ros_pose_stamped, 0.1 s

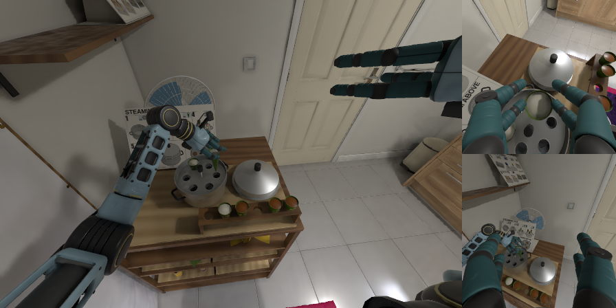R 369 -280 564, 91 30 -29, 30 -95 -3, 112, tips 19 -66 131, 19 66 131, -19 66 131, -19 -66 131. L 600 -51 243, 22 -62 -76, -95 -32 -1, 38, tips 18 27 131, 19 -27 131, -19 -28 131, -19 28 131. Base. Camera 135 -17 651, 71 -13 -69, -18 -98 0
right_pose: {position: {x: 0.3695, y: -0.2797, z: 0.5642}, orientation: {x: -0.796, y: -0.115, z: -0.586, w: 0.102}}
right_gripper: {position: 0.1117}
right_thumb: {thumb_x: 0.0186, thumb_y: -0.0659, thumb_z: 0.1312}
right_index: {index_x: 0.0186, index_y: 0.0657, index_z: 0.1312}
right_middle: {middle_x: -0.0186, middle_y: 0.0657, middle_z: 0.1312}
right_ring: {ring_x: -0.0186, ring_y: -0.0657, ring_z: 0.1312}
left_pose: {position: {x: 0.5997, y: -0.0511, z: 0.2429}, orientation: {x: 0.762, y: -0.546, z: 0.285, w: 0.200}}
left_gripper: {position: 0.0377}
left_thumb: {thumb_x: 0.0184, thumb_y: 0.0269, thumb_z: 0.1306}
left_index: {index_x: 0.0186, index_y: -0.0270, index_z: 0.1310}
left_middle: {middle_x: -0.0186, middle_y: -0.0284, middle_z: 0.1311}
left_ring: {ring_x: -0.0186, ring_y: 0.0278, ring_z: 0.1312}
base: {forward: 0.0000, left: 0.0000, turn_left: 0.000}

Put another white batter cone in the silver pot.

right_pose: {position: {x: 0.3691, y: -0.2798, z: 0.5643}, orientation: {x: -0.796, y: -0.115, z: -0.586, w: 0.102}}
left_pose: {position: {x: 0.5992, y: -0.0509, z: 0.2147}, orientation: {x: 0.762, y: -0.546, z: 0.285, w: 0.200}}
left_gripper: {position: 0.0379}
left_thumb: {thumb_x: 0.0184, thumb_y: 0.0270, thumb_z: 0.1306}
left_index: {index_x: 0.0186, index_y: -0.0273, index_z: 0.1311}
left_middle: {middle_x: -0.0186, middle_y: -0.0209, middle_z: 0.1300}
left_ring: {ring_x: -0.0186, ring_y: 0.0216, ring_z: 0.1297}
base: {forward: 0.0000, left: 0.0001, turn_left: 0.000}
